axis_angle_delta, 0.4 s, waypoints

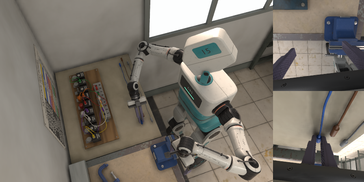R 413 -115 17, 11 70 -71, -99 16 -1, 13. L 399 300 281, 0 0 -100, 0 -100 0, 128. Base. Camera 742 540 1576, -22 -48 -85, -89 45 -2

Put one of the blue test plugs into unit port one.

right position: 0.0 -0.2 1.3; rotation: -0.74 0.55 -0.39 0.1; gripper: 0.0
base: 0.0 0.0 0.0
